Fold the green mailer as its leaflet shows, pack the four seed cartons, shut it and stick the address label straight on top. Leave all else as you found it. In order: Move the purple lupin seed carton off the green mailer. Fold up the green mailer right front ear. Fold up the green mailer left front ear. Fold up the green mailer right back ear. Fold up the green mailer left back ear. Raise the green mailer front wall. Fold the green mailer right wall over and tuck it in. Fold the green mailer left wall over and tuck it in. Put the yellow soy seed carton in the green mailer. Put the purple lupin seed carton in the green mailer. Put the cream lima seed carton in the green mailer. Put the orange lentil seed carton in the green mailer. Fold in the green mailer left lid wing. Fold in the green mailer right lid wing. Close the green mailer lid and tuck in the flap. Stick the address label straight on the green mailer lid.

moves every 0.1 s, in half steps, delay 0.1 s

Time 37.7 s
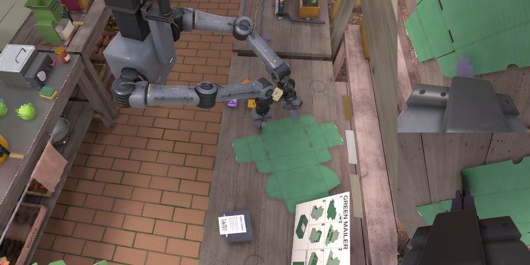C558 R549844471500600500599500516006e481753454 L599845479533585460419547534000e529750555

Re496512519 L500500500
Re497508518
Re498504513
hold
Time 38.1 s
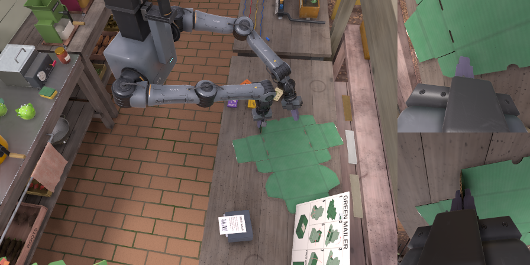C558 R549844471500600500599500516006e481755458 L599845479533585460419547534000e529750555

hold
R497502501
Re499504494
Re496516478
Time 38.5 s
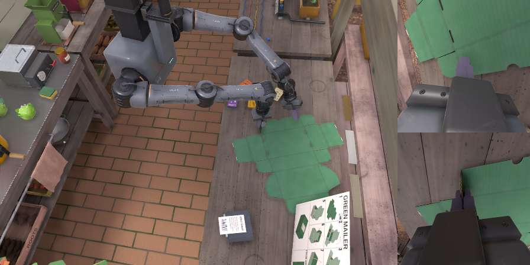C558 R549844471500600500599500516006e481755458 L599845479533585460419547534000e529750555

Re498520467
Re495524472
Re495522479
Re493526483
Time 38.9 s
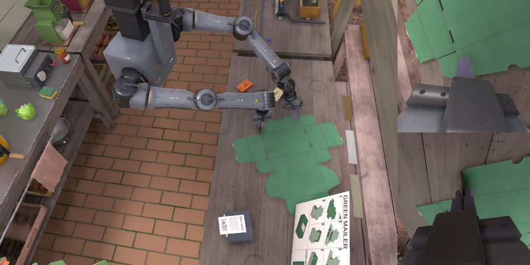C558 R548844471500600500599500516006e480759453 L599845479533585460419547534000e529750555

Re490530486
Re489532488
Re489534492
Re487534494
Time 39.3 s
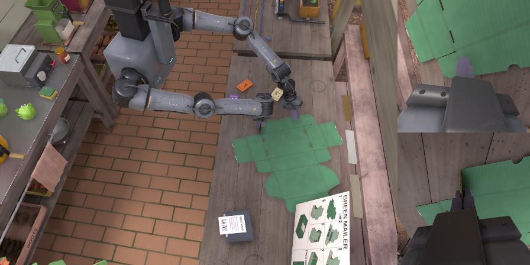C558 R548844471499600500599501516006e478765450 L599845479533585460419547534000e529750555

Re485536497
Re484536501 L500496500
L500482500
R499500512 L502466501
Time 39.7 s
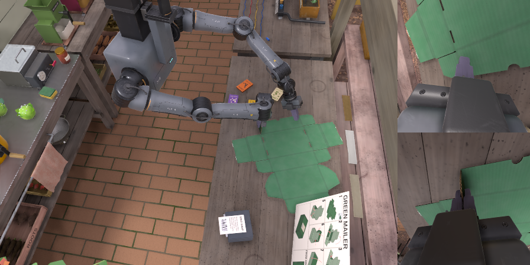C558 R548844471499600500599501516006e475772449 L599844479533585460419547534000e529750555

R489498565 L502466501e504472508
R479498614 L500478500
R482500590 L498492503
R493500531e496506517 L499498502
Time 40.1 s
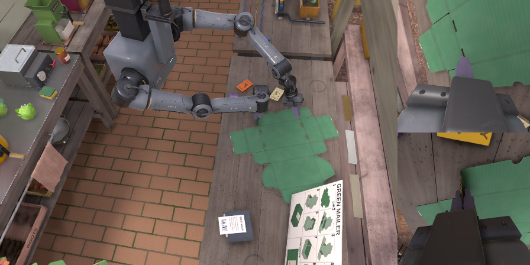C558 R545844487500600500599501515006e474774456 L599838479533586460419547534000e530745556

Re496506502
hold
hold
hold
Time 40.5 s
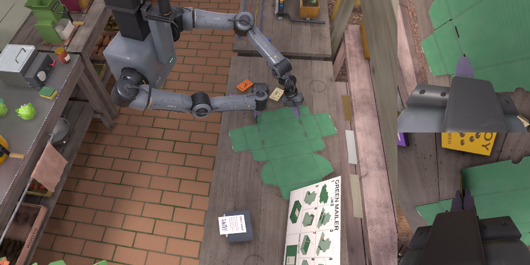C558 R545844488499600500599501515006e474775458 L599838479533585460419547534000e530745556

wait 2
R502498501
R504498501
R504498501
hold
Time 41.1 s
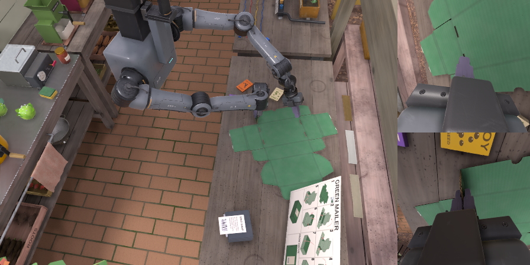C558 R546844488499600500599501515006e474774458 L599838479533585460419547534000e530745556

hold
hold
R500500490500498500500
R500500478
R501500464500496500500
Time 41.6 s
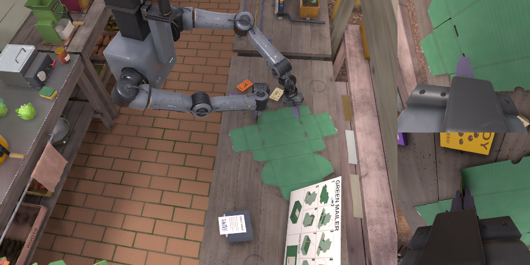C558 R546844487499600501599500516006e474774458 L599838479533585460419547534000e530745556

R501500457
R501500457498496499500
R500500461
R499500470499498502500
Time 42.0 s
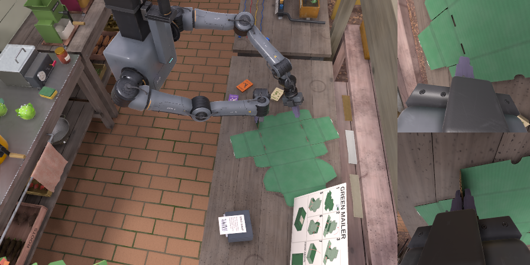C558 R546844478500600500598500518006e474775453 L599838479533585460419547534000e530745556

R499498480
L500500500
R499500497
hold
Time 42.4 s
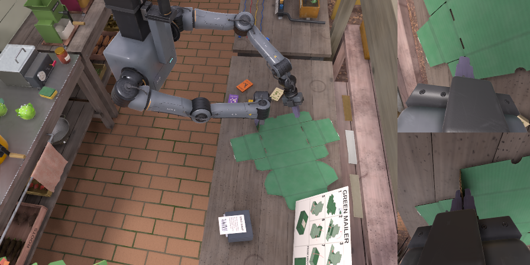C558 R546844474499600500598501519006e474775451 L599838479533585460419547534000e530745556

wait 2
R502500501e507488497
Re512476494
Re515468493
Re513468495
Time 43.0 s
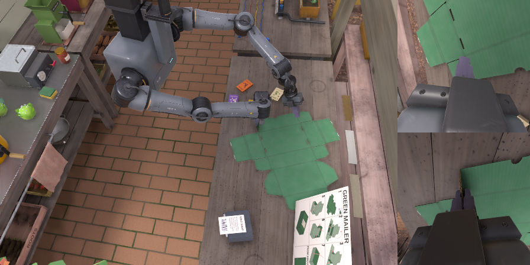C558 R546844474499600500598501519006e475772450 L599838479533585460419547534000e530745557

Re512472496
Re510474500
Re510472502
Re509474501
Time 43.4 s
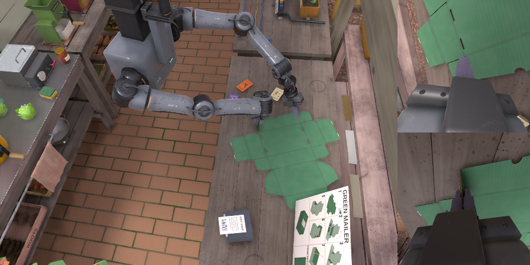C558 R546844474499600500598501519006e478767450 L599838479533585460419547534000e530745557

Re507478500
Re509472501
Re510464502
Re513458502
Re514450505
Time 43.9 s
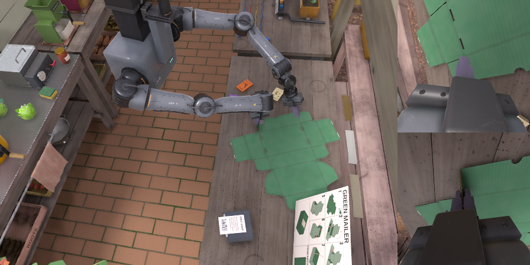C558 R546844474499600500598501519006e478765450 L599838479533585460419547534000e530745557

hold
R496500492e511452498
Re505472496
hold
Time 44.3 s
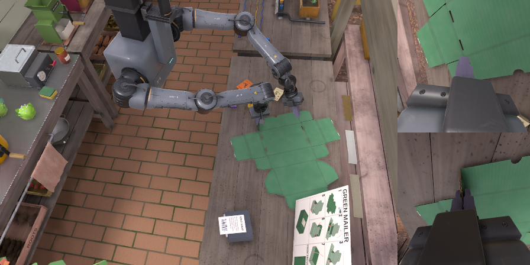C558 R546844475500600501598500519006e480758450 L599838479533585460419547534000e530745557

hold
R500500500
hold
R500500500500500500523
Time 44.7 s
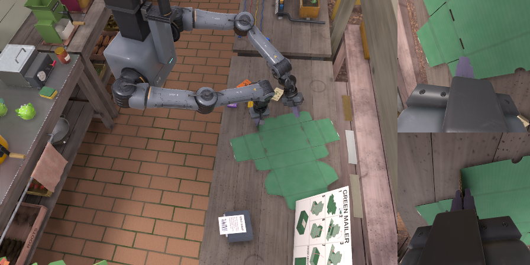C558 R546844474499600500598501519006e481757450 L599838479533585460419547534000e530745557

hold
hold
hold
hold
hold
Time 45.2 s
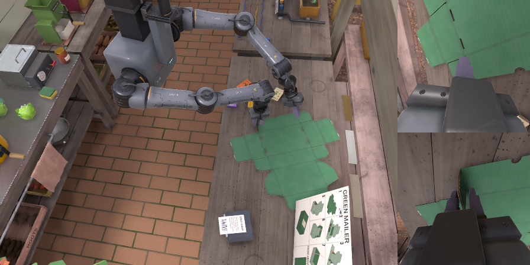C558 R546844474499600500598501519030e481757450 L599838479533585460419547534000e530745557

hold
hold
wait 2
R500498500
R500486500
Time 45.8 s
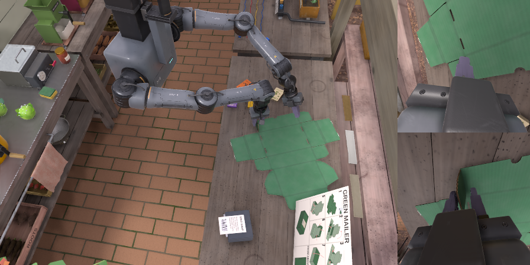C558 R546844474499600500598501519029e481757450 L599838479533585460419547534000e530745557

R500470500
R501452496499500497500e504474469
R502440490499502497470e504454456
R507444469500504493500e503452436
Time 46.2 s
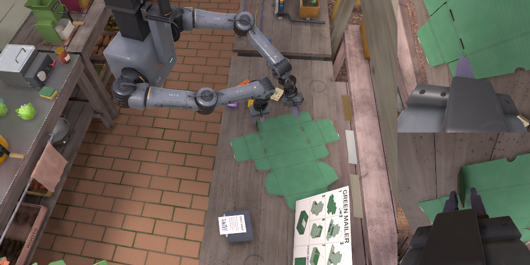C558 R546837474500600500598500519029e481754446 L599838479533585460419547534000e530745556

R509460448499508487500e492462414
R513472426498512482500e481466401 L491500496500498500500
R516484411499514477500e471472395 L479502495500496500500
R516490404498516474500e464482397 L463504494500490500500
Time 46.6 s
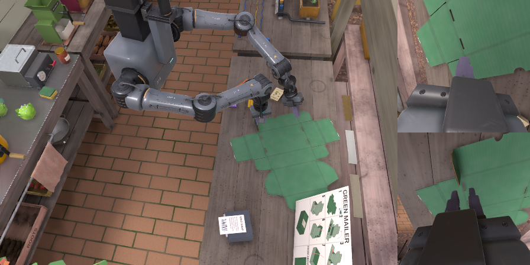C558 R548828463510600499599491513016e480744429 L599838479533585460418547533000e530745557

R516492404498518474500e457496404 L445508491500486500500
R517490405499516473500e454502412 L435510489502484501500
R517492405498516472500e451508420 L432510489501482503500
R518490403497516473500e451508430 L431508486499482502500
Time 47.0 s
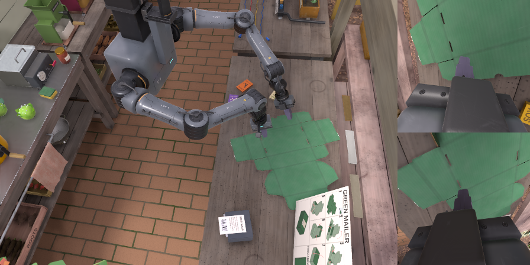C558 R551826442529596495596471501000e471743408 L587840477537586464415547526000e530745561

R518494403498516474500 L430512488500484500500
R517490405498516472500 L433510488500484500500
R517490402497516473500 L440508488502486501500
R517492402498516474500 L455506491502490501500
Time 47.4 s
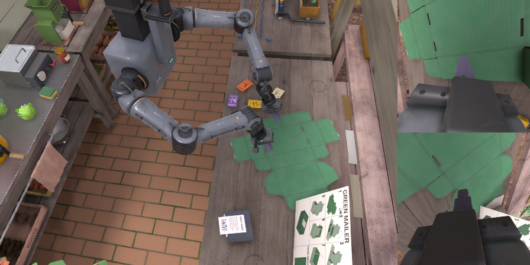C558 R556823420547587488587452490000e460745393 L572841474541586468413547514000e530746561

R517492405499516473500 L473504496500492500500
R517492409497516473500 L487502498
R517490412497516476500
R513492429499512480500e472506481
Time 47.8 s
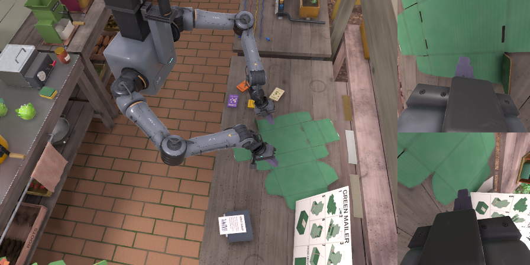C558 R559821399562576480574435481000e450747384 L565842473542586471412546509000e530747560

R510494451499508484500e482500487
R505496475498504492500
hold
hold
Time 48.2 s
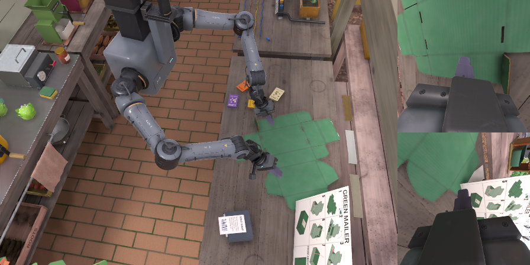C558 R561820387568569475565427477000e445748381 L565842473542586471412546509000e530747559

hold
R498500499 L499500497 B500500501
R495500494500502500500 L497500493500502500500 B500500503
R489500488 L496500488 B500500505
R485502483500504500500 L495500482500504500500 B500500508
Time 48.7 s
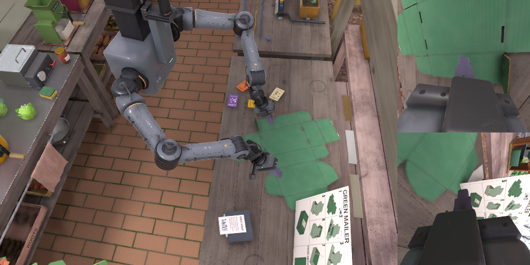C558 R561820387568569475565427477000e445748381 L565842473542586471412546509000e530747559

R482500477500504500500 L494500477e499496477 B500500511
R478500475500506500500 L492500473500506500500 B500500513
R473500469500506500500 L493500468500506500500 B500500515
R471500465500506500500 L491500464500506500500 B500500517
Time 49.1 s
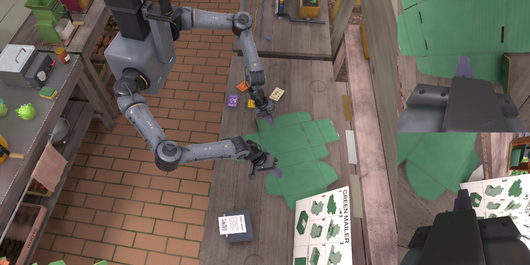C558 R561820387568569475565427477000e446748379 L565842473542586471412546509000e528747559

R467500460500508500500 L489500460500508500500 B500500519
R464500460500508500500 L488500458500508500500 B500500520
R464502458500508500500 L488500455500508500500 B500500521
R461502454500508500500 L488500455500510500500 B500500522
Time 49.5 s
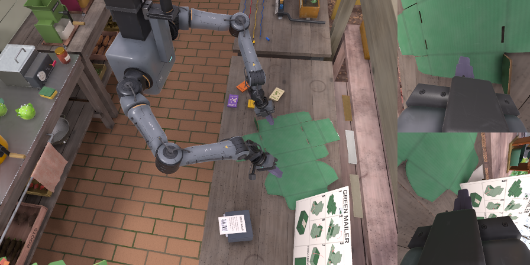C558 R561820387568569475565427477000e446748377 L565842473542586471412546509000e524748559

R461500454500510500500e465490480 L489500453500510500500e496498463 B500500522
R460500455500510500500 L487500452500508500500e495498462 B500500523
R461500454500508500500 L487498452500508500500e494500459 B500500523
R460500455500508500500 L486500454500508500500 B500500522
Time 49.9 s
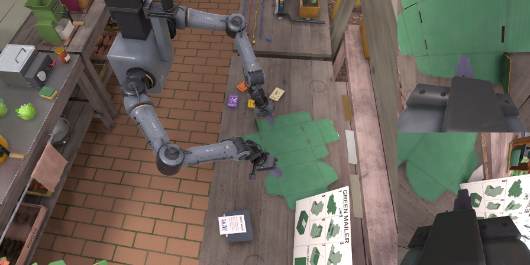C558 R562820387568569475564427477000e448746375 L565842473542586471412546509000e520748558

R462500457500508500500 L488500455500508500500 B500500521
R465500459500508500500 L489500456500508500500 B500500520
R467500463500508500500 L490500459500508500500 B500500519
R469500464500508500500 L491500464500508500500 B500500518
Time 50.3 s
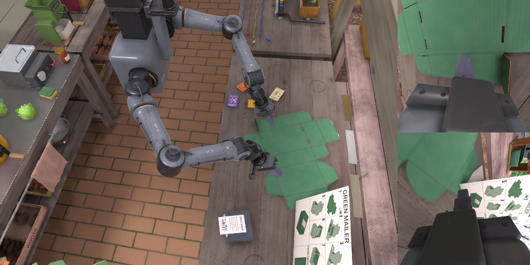C558 R561820387568568475564427477000e449746373 L565842473542586472412546509000e516749557

R473500469500506500500 L490500469500506500500 B500500516
R478500472500506500500 L491500472500506500500 B500500514
R481500475 L494500477500504500500 B500500512
R484500481500504500500 L496500481500504500500 B500500509
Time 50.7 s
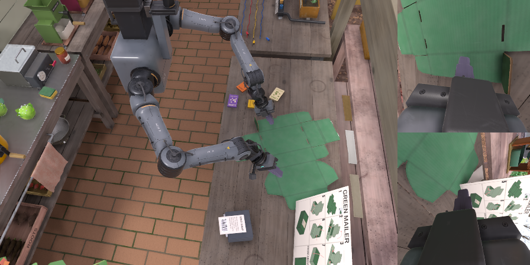C558 R562820388568568475564427477000e450745372 L565842473542586472412546509000e512750557

R487500486 L497500486 B500500506
R493500493 L498500492 B500500504
R498500496
hold
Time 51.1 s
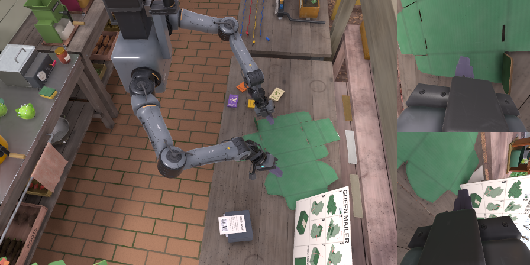C558 R562820388569568475565427477000e450745371 L565842473542586472412546509000e511751556

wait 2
R511512495 L498510499
R524524487 L498522499
R534536480 L498532499
R542544478 L498538499
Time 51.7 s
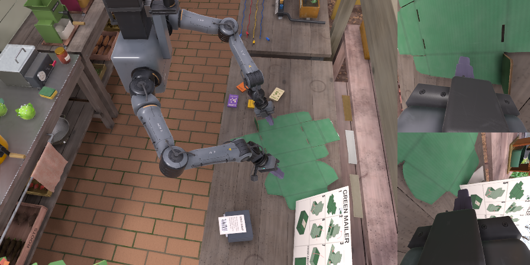C558 R565824386569568475565427477000e454747373 L565846473542586472412546509000e510754555

R546550476 L498538499
R549550475 L498534499
R546548476500502500500 L498528499
R540544477 L498528499
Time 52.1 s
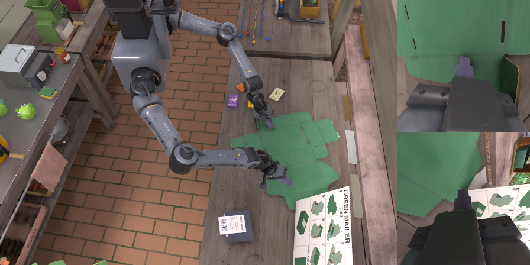C558 R574833381568569475565427477000e461752378 L565852473542586472412546508000e509757554

R530532482 L498530499
R518520488 L500534500
R507510493
hold
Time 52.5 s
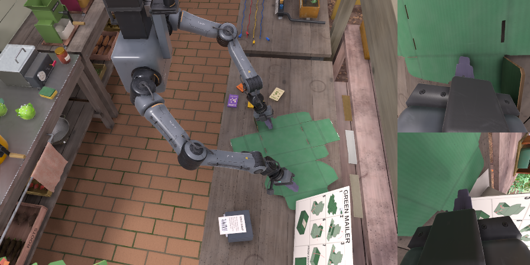C558 R582841377568569475564427476000e468757384 L565853473543586472412547509000e509758553

hold
hold
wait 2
R498498496
hold
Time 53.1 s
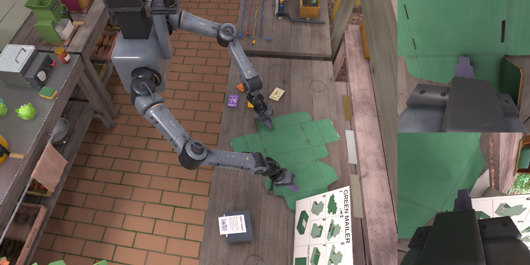C558 R582841377568569475564427476000e468757384 L565853473543586472412547509000e509758553

R498500496
hold
hold
hold
R505506493
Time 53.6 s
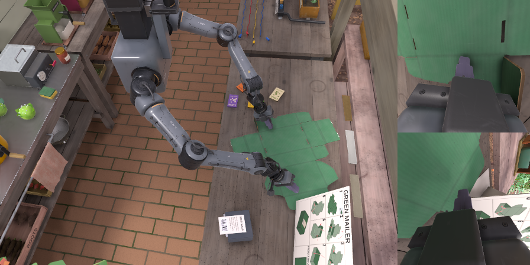C558 R582841377568569475564427476000e468757384 L565853473543586472412547509000e509758553

R514514487
R523520482
R526524479
R523524477
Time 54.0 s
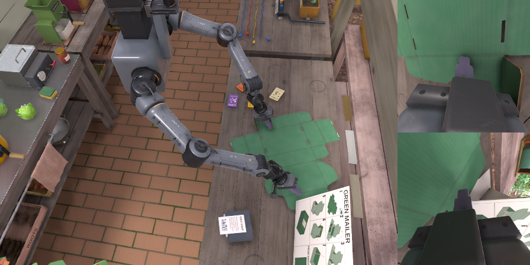C558 R586845374568569475564427476000e471759388 L565853473543586473412547509000e509758553

R518520478
R512512479
R504506481
R498502482
